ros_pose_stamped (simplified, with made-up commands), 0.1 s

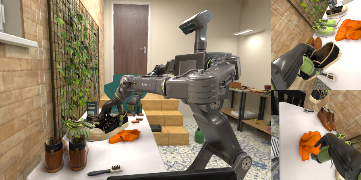R 301 -295 136, -5 8 -100, 82 58 0, 14, tips 15 26 124, 15 68 125, 6 43 74, -10 40 66, -22 39 60. L 515 46 207, 1 0 -100, -60 80 0, 60, tips 16 -8 124, 21 -83 125, 4 -85 126, -12 -85 122, -28 -88 110. Base. Camera 643 811 467, -29 -95 -13, -96 29 2
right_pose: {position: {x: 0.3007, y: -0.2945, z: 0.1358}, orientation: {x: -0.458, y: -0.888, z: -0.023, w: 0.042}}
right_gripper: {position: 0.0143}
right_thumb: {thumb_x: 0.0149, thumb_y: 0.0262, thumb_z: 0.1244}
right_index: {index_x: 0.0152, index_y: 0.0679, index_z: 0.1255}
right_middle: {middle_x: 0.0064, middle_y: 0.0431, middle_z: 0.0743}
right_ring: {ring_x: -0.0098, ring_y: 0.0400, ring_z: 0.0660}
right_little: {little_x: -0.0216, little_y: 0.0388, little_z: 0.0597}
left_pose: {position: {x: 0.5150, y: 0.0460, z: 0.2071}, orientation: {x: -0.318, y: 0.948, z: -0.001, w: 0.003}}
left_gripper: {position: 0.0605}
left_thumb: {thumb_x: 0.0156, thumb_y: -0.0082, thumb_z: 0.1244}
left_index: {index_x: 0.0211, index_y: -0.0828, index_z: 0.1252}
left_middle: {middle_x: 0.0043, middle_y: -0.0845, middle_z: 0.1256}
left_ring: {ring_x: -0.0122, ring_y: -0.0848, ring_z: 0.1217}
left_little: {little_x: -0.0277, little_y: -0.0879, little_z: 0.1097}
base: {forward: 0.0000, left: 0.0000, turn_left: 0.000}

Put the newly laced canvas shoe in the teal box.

right_pose: {position: {x: 0.3008, y: -0.2938, z: 0.1362}, orientation: {x: -0.458, y: -0.888, z: -0.023, w: 0.042}}
right_gripper: {position: 0.0141}
right_thumb: {thumb_x: 0.0150, thumb_y: 0.0258, thumb_z: 0.1243}
right_index: {index_x: 0.0151, index_y: 0.0675, index_z: 0.1254}
right_middle: {middle_x: 0.0063, middle_y: 0.0432, middle_z: 0.0745}
right_ring: {ring_x: -0.0098, ring_y: 0.0399, ring_z: 0.0660}
right_little: {little_x: -0.0211, little_y: 0.0389, little_z: 0.0592}
left_pose: {position: {x: 0.5150, y: 0.0467, z: 0.2080}, orientation: {x: -0.318, y: 0.948, z: 0.000, w: 0.004}}
left_gripper: {position: 0.0457}
left_thumb: {thumb_x: 0.0158, thumb_y: -0.0383, thumb_z: 0.1193}
left_index: {index_x: 0.0201, index_y: -0.0658, index_z: 0.1230}
left_middle: {middle_x: 0.0043, middle_y: -0.0755, middle_z: 0.1245}
left_ring: {ring_x: -0.0124, ring_y: -0.0802, ring_z: 0.1217}
left_little: {little_x: -0.0278, little_y: -0.0888, little_z: 0.1097}
base: {forward: 0.0000, left: -0.0015, turn_left: -0.003}
